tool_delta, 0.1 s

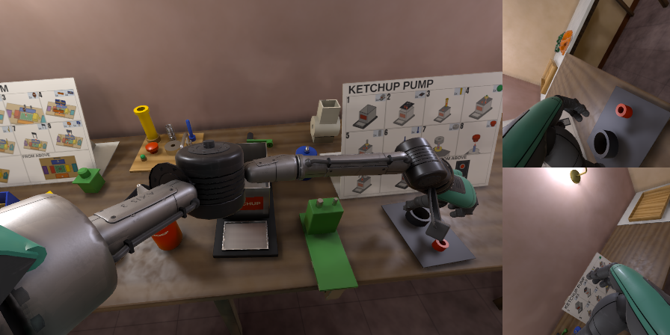R 386 -66 163, -59 37 72, 81 26 53, 96, tips 15 -12 123, 21 106 124, 4 106 125, -13 107 122, -28 104 102. L 386 442 300, 13 94 33, -98 8 16, 76, tips 15 -1 124, 24 -92 126, 6 -92 125, -10 -40 66, -22 -39 60. Base. Head 22 39. Camera 518, -3 70 71, 100 4 0

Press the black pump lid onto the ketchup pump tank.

R500500500 L500500505500500500493t500494500i500504500m500505500r499500500l500499500 B500500500
